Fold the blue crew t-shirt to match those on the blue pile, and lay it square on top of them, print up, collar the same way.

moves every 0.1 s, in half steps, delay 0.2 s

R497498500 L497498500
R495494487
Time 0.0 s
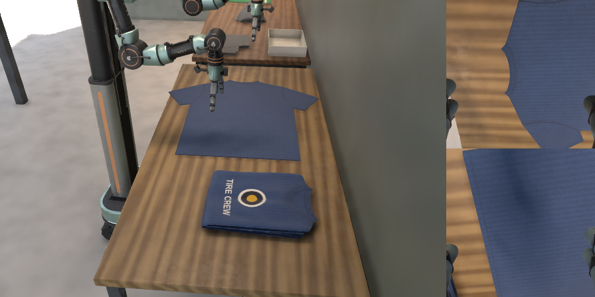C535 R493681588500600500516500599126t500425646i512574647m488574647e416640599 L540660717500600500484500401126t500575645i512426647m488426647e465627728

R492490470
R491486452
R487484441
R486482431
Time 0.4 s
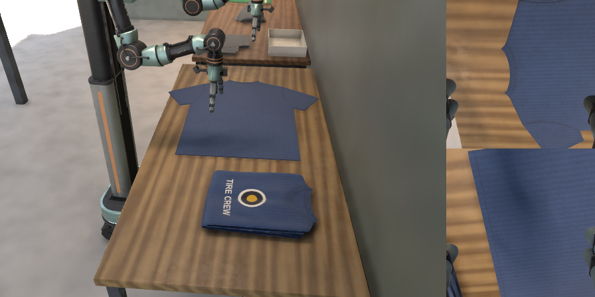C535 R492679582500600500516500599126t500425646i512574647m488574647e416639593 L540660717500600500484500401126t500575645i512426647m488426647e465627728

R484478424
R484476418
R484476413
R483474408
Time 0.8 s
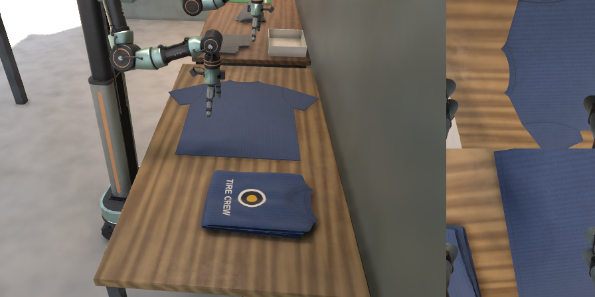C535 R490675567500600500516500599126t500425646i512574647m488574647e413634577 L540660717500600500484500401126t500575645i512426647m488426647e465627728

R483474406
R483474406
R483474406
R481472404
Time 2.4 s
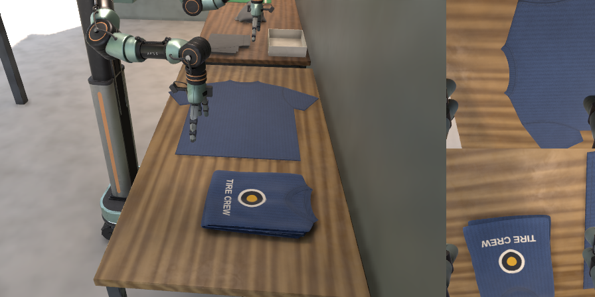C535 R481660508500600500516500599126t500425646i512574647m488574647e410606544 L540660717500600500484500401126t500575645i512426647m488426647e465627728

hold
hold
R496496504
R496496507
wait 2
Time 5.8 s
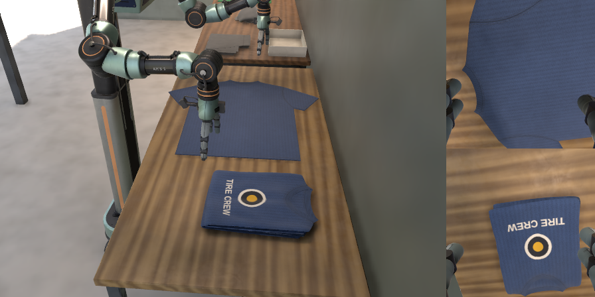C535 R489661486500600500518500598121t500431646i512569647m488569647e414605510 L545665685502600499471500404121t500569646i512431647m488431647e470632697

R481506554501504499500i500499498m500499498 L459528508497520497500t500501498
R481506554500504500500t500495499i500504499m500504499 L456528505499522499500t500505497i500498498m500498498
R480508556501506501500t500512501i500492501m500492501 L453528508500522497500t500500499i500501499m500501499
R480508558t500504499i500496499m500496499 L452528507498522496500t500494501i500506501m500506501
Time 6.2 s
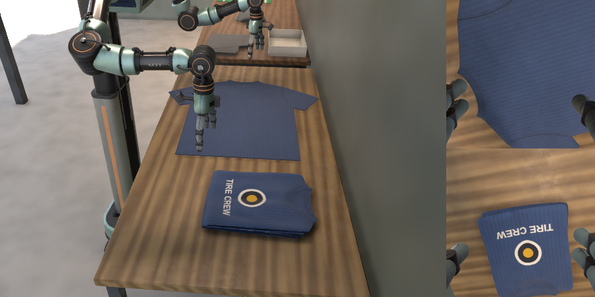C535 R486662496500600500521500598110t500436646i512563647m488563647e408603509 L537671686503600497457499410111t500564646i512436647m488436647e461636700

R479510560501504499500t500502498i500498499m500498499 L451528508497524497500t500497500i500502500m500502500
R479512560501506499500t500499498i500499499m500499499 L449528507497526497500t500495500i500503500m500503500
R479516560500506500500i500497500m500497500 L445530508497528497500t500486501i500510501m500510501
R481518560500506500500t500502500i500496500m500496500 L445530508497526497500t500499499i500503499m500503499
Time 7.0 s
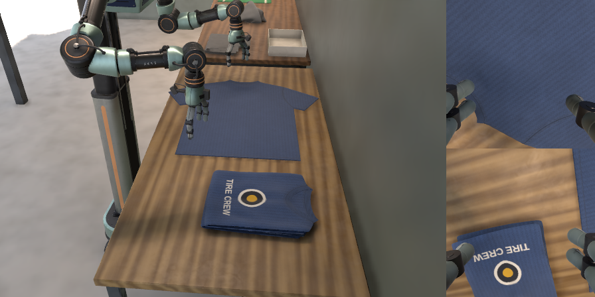C535 R478669520500600500529500596095t500444645i512556647m488556647e399607513 L516683688506600493427500431095t500557646i512445647m488445647e438642707

R480526556500504500500t500502500i500496500m500496500 L439526505501526501500t500495500i500505500m500505500
R481528557501506501500t500506500i500495500m500495500 L438526507503526500500t500492500i500505500m500505500
R483530556501508501500t500507500i500495500m500495500 L436524506503526500500t500497500i500505500m500505500
R483530553500506500500t500509500i500495500m500495500 L436522506503524500500t500495500i500505500m500505500
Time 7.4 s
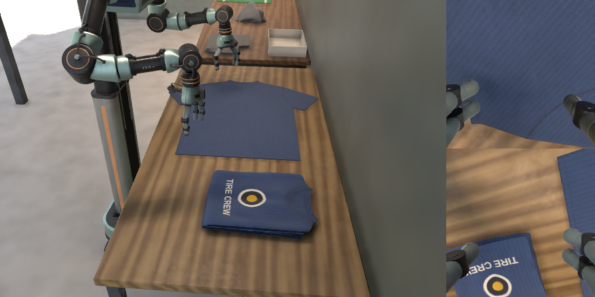C535 R474675532500600500533500595086t500448645i512551647m488551647e396617521 L504689689505600493415501447086t500553646i512450647m488450647e425641710

R483532553499506499500t500507500i500495500m500495500 L435522504504526501500t500493500i500505500m500505500
R483532550500506500500t500507500i500495500m500495500 L436520506503526503500t500494500i500505500m500505500
R484532548500506500500t500505500i500495500m500495500 L435522504503526503500t500493500i500505500m500505500
R484532546500506500500i500495500m500495500 L436520506503524500500i500505500m500505500
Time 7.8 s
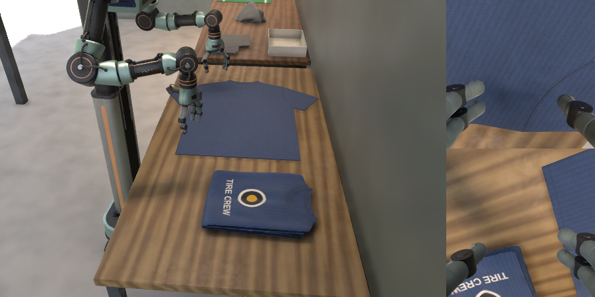C535 R471681543500600500537500593071t500457645i512545647m488545647e392627535 L491694689504600494407501463073t500546646i512456647m488456647e412639710

R485532544t500504500i500495500m500495500 L438520504503524500500t500496500i500505500m500505500
R485532541500504500500t500505500i500495500m500495500 L439520505503524500500t500496500i500505500m500505500
R487532540500506500500t500505500i500495500m500495500 L441520504503522503500t500495500i500505500m500505500
R487534537500506500500t500505500i500495500m500495500 L442520503503522503500t500495500i500505500m500505500
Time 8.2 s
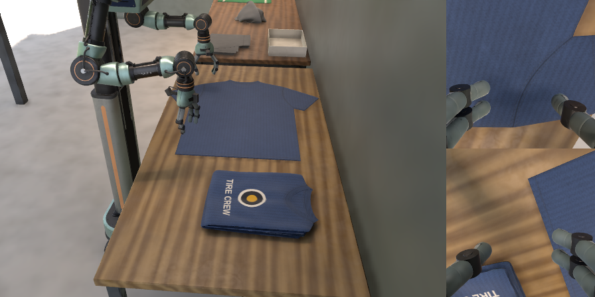C535 R468688552500600500540500592061t500462645i512540647m488540647e389634550 L478699690502600496402501480062t500540646i512461647m488461647e400636709

R488532536499506499500t500505500i500495500m500495500 L445520503503522500500t500495500i500505500m500505500
R491530533t500505500i500495500m500495500 L449520504503522500500t500492498i500506499m500506499
R489530531500504500500i500495500m500495500 L451520502503520500500t500482495i500514497m500514497
R491530527500504500500i500495500m500495500 L452520504503520500500t500498500i500501500m500501500
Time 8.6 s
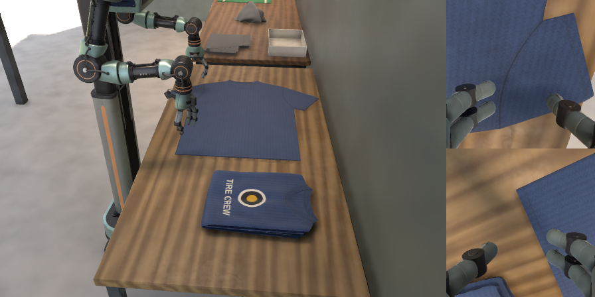C535 R465695559500600500544500590049t500468645i512534647m488534647e387638564 L466703691501600498400501496051t500535646i512467647m488467647e390631707

R491530524500504500500t500506499i500496499m500496499 L455520504501518501500t500495500i500505500m500505500
R492532523500504500500t500501500i500497500m500497500 L458520504501518501500t500505502i500497501m500497501
R493536521 L462520502501518501500i500499501m500499501
R495534520500502500500 L466518504500516500500
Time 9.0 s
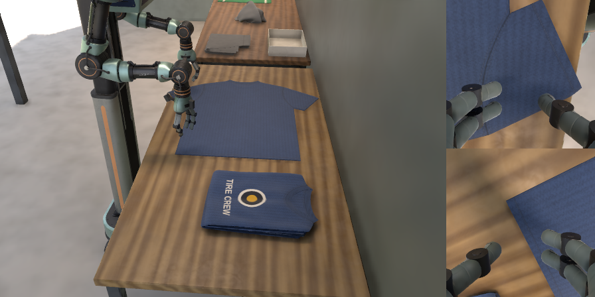C535 R463703565500600500547500588038t500473645i512529646m488529646e385638576 L455708692500600499401500512035t500526644i512474646m488474646e381625705

R496534518500502500500 L466518504500516500500
R496532516500504500500t500499500 L469518503500516500500
R496530513 L473518502500514500500
R496526510 L476516502500510500500
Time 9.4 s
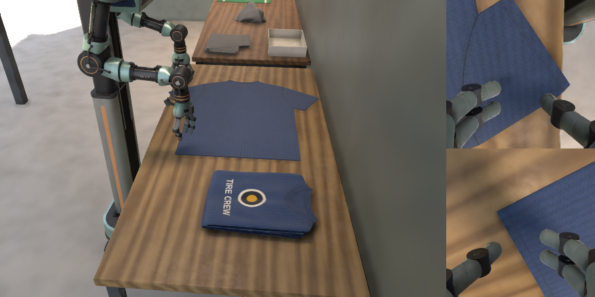C535 R462710569500600500549500587039t500471645i512528647m488528647e385638582 L448712692500600500403500524040t500529645i512472647m488472647e377622704

R497516509 L484510502500506500500
L494502500
hold
hold
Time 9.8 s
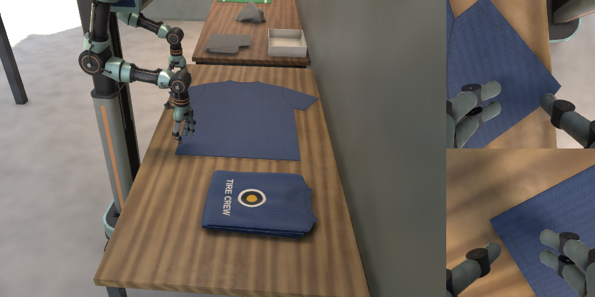C535 R462714571500600500549500587040t500471645i512528647m488528647e386638583 L445714692500600499404500529040t500529645i512472647m488472647e375620704

hold
hold
R500500497
R503500494
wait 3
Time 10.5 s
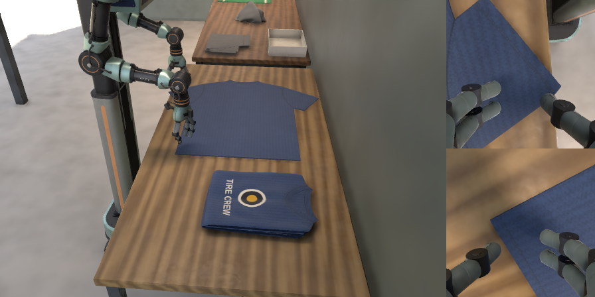C535 R462714570500600500549500587040t500471645i512528647m488528647e386638583 L445714692500600499404500529040t500529645i512472647m488472647e375620704

R499506501 L499506501
R497514503501502499500 L499512501
R494520503 L497518500501500499500
R494522503 L497522500
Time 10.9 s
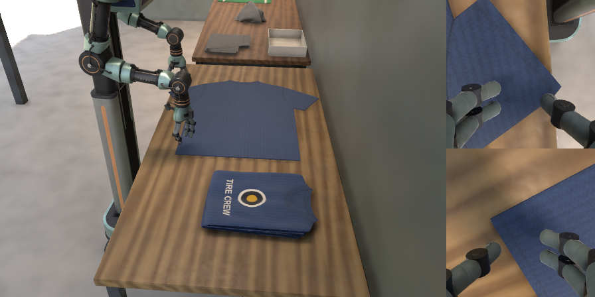C535 R462715570500600500549500587040t500471645i512528647m488528647e386639583 L445715692500600500404500529040t500529645i512472647m488472647e375620704

R494524503501500499500 L494526500
R493526504 L494526503500500497500
R492526503501500499500 L494524503
R493522504 L494524503
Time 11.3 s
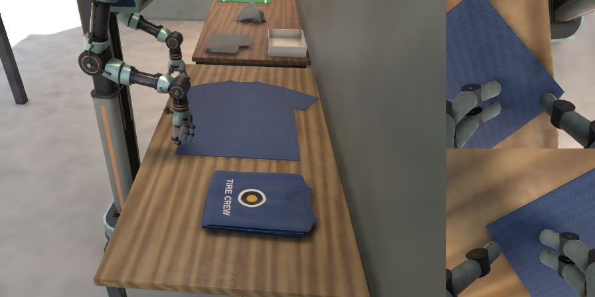C535 R461721571501600501550499587040t500471645i512528647m488528647e385638583 L444721693501600500404501529040t500529645i512472647m488472647e376622703

R494520503 L497520500
R497516503 L497516500499500499500
R499510501 L500508500
R500502500501500499500
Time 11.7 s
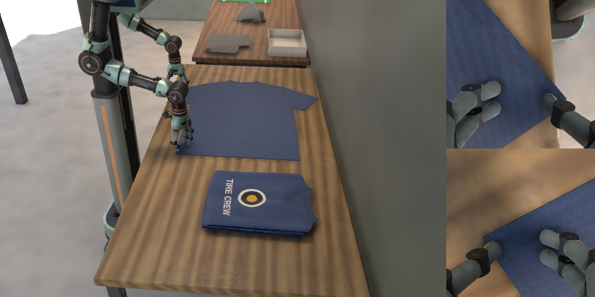C535 R459725572501600501550498587040t500471645i512528647m488528647e385638583 L443725693502600500404502529040t500529645i512472647m488472647e377622703

hold
hold
hold
hold
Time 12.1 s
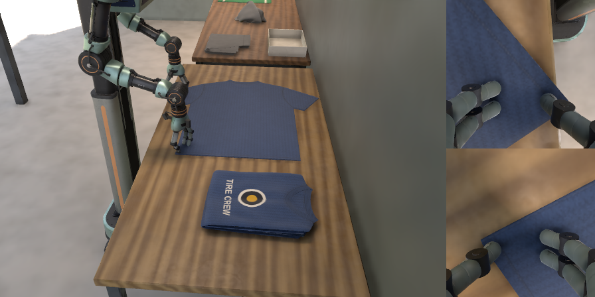C535 R459725572502600502550497587040t500471645i512528647m488528647e385638582 L444725693502600499404502529040t500529645i512472647m488472647e377622704

R500500500 L500500500
R500502500 L500502500
R500504500 L500504500
R500504500 L500504500
R500504500 L500504500
R500506500 L500504500
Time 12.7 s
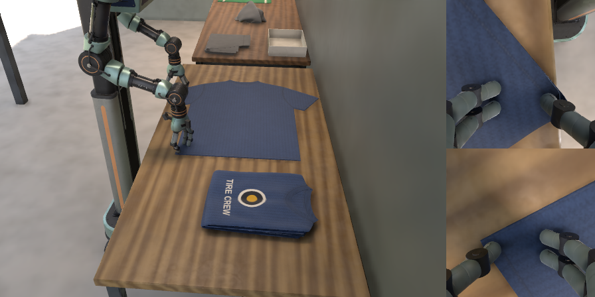C535 R459726572502600502550497587040t500471645i512528647m488528647e386638582 L444726693502600499404502529040t500529645i512472647m488472647e378623704

L500506500
hold
L500504500t500501501
hold
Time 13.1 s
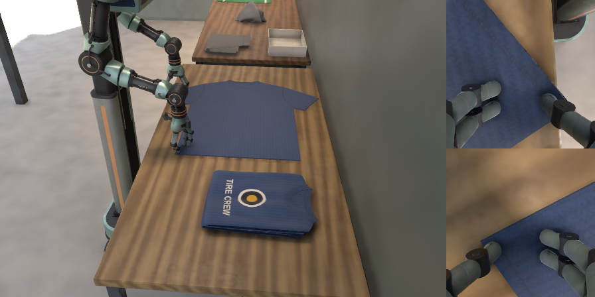C535 R459726572502600502550498587040t500471645i512528647m488528647e386639582 L444726693502600499404502529040t500529645i512472647m488472647e378623704

L500502500
Li500501500m500501500
Rt500499501 L500504500
Ri500501500m500501500 Lt500501501
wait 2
R501502501t500502500i500498499m500498499 Lt500497499i500503499m500503499
R502504504500500500500t500507499i500494499m500494499 L501504499t500493499i500506499m500506499
R503504506499500501500t500515496i500488497m500488497 L504504498501500501500t500487496i500510497m500510497
Rt500522492i500482495m500482495 L504502498t500481494i500515496m500515496
R503502503t500524490i500480494m500480494 L504502498t500479492i500517495m500517495
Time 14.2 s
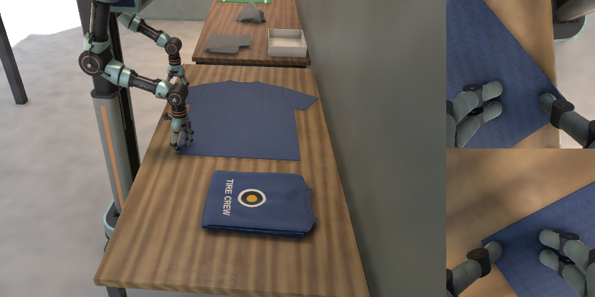C535 R460726572502600501550498587037t500473645i512527646m488527646e386639583 L444726693502600500404502529035t500527645i512474646m488474646e378623704

R503500503t500514495i500487497m500487497 L504500498t500488496i500511497m500511497
R502502504t500503501i500495500m500495500 L504502498t500496500i500506500m500505500
R502504504t500495505i500500503m500501503 L504502498t500503504i500500502m500500502
R502504504t500495504i500502502m500503502 L504504498t500504503i500498502m500498502
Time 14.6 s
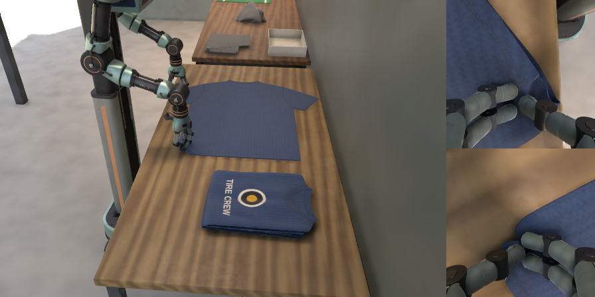C535 R460727573501600501550499587000t500497637i512508642m488507641e387639584 L445727692501600500404501529000t500505638i512491642m488491642e379624703

R502504504t500492504i500506502m500506502 L504504498t500507504i500495503m500495503
R502504504t500489505i500509503m500509503 L504506498t500509504i500492503m500493503
R502504504t500489505i500509504m500509504 L506506500t500510505i500491504m500492504
R502506504m500506504 L504504498t500508504i500493503m500493503
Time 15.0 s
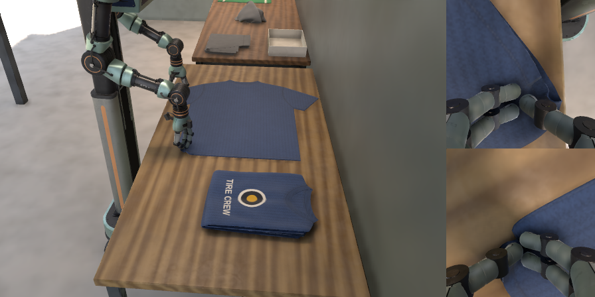C535 R461727573501600501550499587000t500493641i512508643m488508643e388639585 L445727692502600500404501529000t500508641i512492643m488491643e380625703

R502506504t500491504i500506503m500505503 L504504498t500509505i500493504m500493504
R503506506t500496502i500503501m500502501 L504506498t500503502i500497502m500497502
R503506506t500504499i500497499m500497499 L506506500t500497500i500503500m500503500
R503506506t500512496i500491497m500492497 L506506500t500489495i500509497m500509497
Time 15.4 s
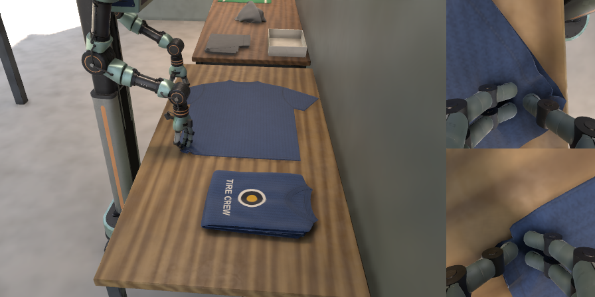C535 R461727574502600501550499587007t500488643i512512645m488512645e388639585 L446727692502600500404502529006t500511643i512488645m488488645e380625702

R503504506t500519491i500486494m500486494 L506504500t500485493i500511495m500511495
R503502506t500521488i500483492m500483492 L504502498t500483491i500514494m500514494
R502502504t500515491i500487494m500486494 L504500498t500489494i500510496m500510496
R502502504t500513492i500486494m500487494 L504502498t500486492i500513494m500513494
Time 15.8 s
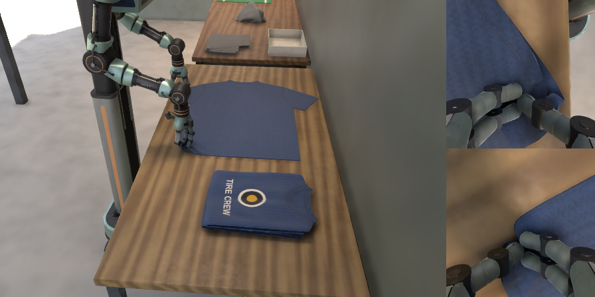C535 R461727575501600501550499587000t500497640i512505643m488506643e388639586 L447727692501600500404501529000t500503640i512495643m488495643e381626702

Rt500513492 L504502498t500485491i500513494m500514493
R500502503t500514492i500486494m500488494 L501502499t500484490i500513493m500514493
Rm500488494 L501504499i500513493m500514493
R501504501t500515491i500486493 Lt500484490i500514493
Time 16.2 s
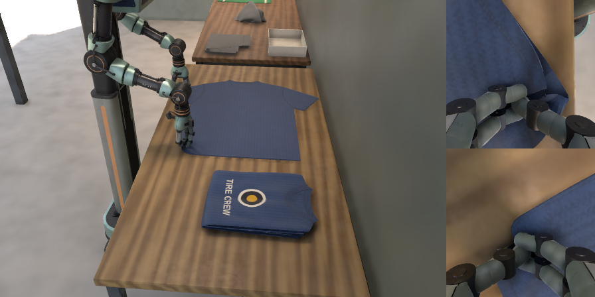C535 R462728576501600501550499587000t500501638i512502642m488501642e389639587 L448727692501600500404501529000t500500639i512498642m488498642e382626702

Rm500487494 Lm500514493
Ri500486493
Rt500516490m500487493
Lm500514493
Ri500486493m500487493
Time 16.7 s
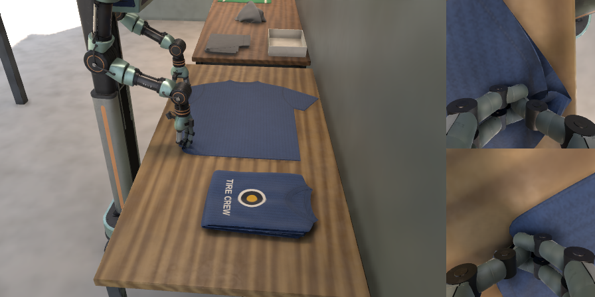C535 R462727576501600501550499587000t500502639i512501643m488500642e389639587 L448728692502600500404502529000t500499639i512499642m488499642e382626702

hold
Ri500485493
hold
R499502501m500486493 L499500499
R499496501499500501500i500485492 L497496500500500503500
R497490500t500517489 L497488500t500484490
R494484500500500503500m500486492 L496482502500502503500t500484490m500514493
R492482500 L492482500i500514492
R487482502t500517489 L487482502499500501500t500483489i500515492m500515492
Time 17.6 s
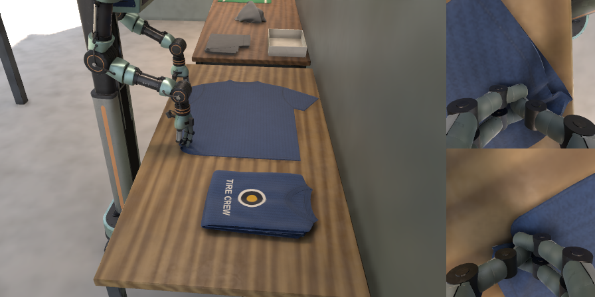C535 R462726576500600500550500587000t500502640i512501643m488500643e389639588 L448726692500600500404500529000t500499639i512499643m488499643e381626702

R484484502i500484491 L484484502
R489490500
hold
Li500516492m500516492
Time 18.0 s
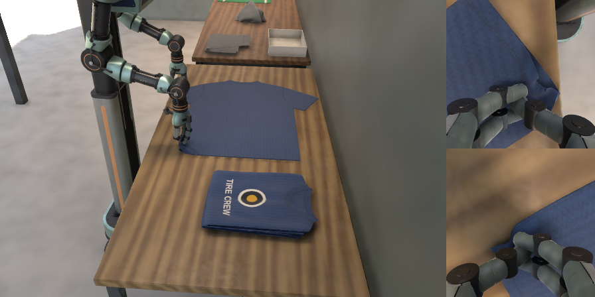C535 R459723576500600501550500587000t500502640i512501643m488500643e386638589 L445723692499600500404499529000t500498640i512499643m488499643e379624703

Rt500517488
R500500500500498500500t500514491i500486493m500488494 Lt500487491i500512494m500512494
R499498501500496500500t500503498i500496498m500497499 Lt500497498i500503499m500503499
R500498503500496500500t500488504i500508503m500510503 L501498499t500511504i500491503m500491503
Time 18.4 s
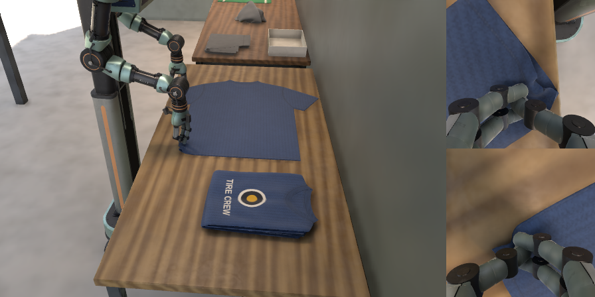C535 R459723576500600501549500587000t500502640i512501643m488500643e385638589 L445723692499600500404499529000t500499640i512499643m488500644e378624703

R500498503500494500500t500487505i500508504m500510504 L503498500t500513504i500491503m500491503
R501500501500494500500t500483504i500512503m500514503 L504498498500498500500t500516504i500487503m500487503
R501500501500492500500t500489504i500507502m500508503 Lt500509503i500494502m500493502
R500498503500492500500t500491501i500509500m500509501 L504498498t500508501i500492501m500491501
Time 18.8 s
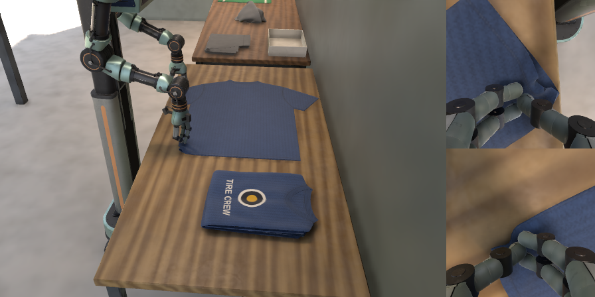C535 R459723577500600501546500589002t500490644i512509647m488509646e385638589 L446723692499600500404500529003t500511644i512490646m488491646e379624703

R500498503500492500500t500498500i500502500m500502500 Lt500502501i500498500m500497500
R500498503500492500500t500494500i500507500m500507500 L506498500t500506500i500493499m500493499
R500498503500490500500t500498500i500502499m500502499 L504498501500498500500t500502500i500498499m500499499
R500498503500490500500t500493501i500507500m500507500 L504498498t500507500i500493500m500493500
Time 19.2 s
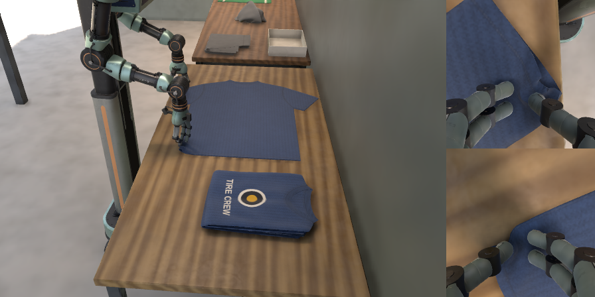C535 R459722577500600501541500591015t500483645i512515647m488515647e385638590 L446722692499600500404499528015t500517645i512485647m488484647e379624702

R500500503500490500500t500498501i500502500m500502500 L504498498t500502500i500499500m500498500
R500500503500490500500t500493500i500508500m500508500 L504498498t500507500i500493500m500492500
R502498504500488500500t500498500i500502500m500502500 L504498498500498500500t500502500i500498500m500498500
R500498506500488500500t500492500i500508500m500508500 L504500498t500508500i500491500m500492500
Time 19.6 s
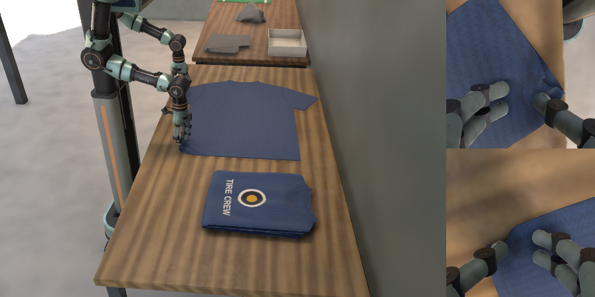C535 R459722578500600500535500594025t500478646i512520647m488520647e385638590 L448722691499600499404500527025t500522645i512480647m488480647e380624702

R500498506500488500500t500497500i500502500m500502500 L506500500t500503500i500497500m500498500
R500498503500490500500t500492500i500508500m500508500 L506498500t500508500i500491500m500491500
R500498503500488500500t500497500i500503500m500503500 L506496500501498499500t500503500i500498500m500497500
R500498503500488500500t500493500i500508500m500508500 L504498498t500508500i500491500m500491500
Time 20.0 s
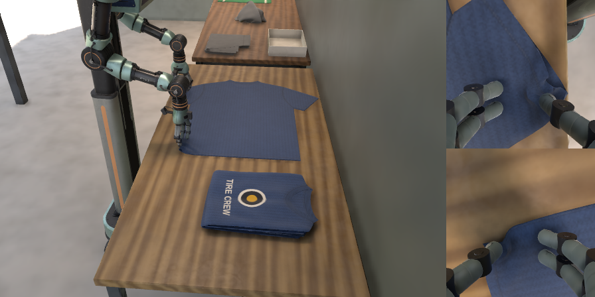C535 R459722579500600500526500597038t500471646i512527647m488527647e386637592 L449722691499600499404499527039t500529645i512473647m488473647e380625702

R500498503500490500500t500497500i500503500m500503500 L504498498500498500500t500503500i500498500m500498500
R500498503500490500500t500493500i500508500m500508500 L504498498t500508500i500491500m500492500
R500498503500490500500t500497500i500503500m500503500 L506498500500498500500t500502500i500498500m500498500
R502498504500488500500t500493500i500508500m500508500 L504498498t500508500i500491500m500491500
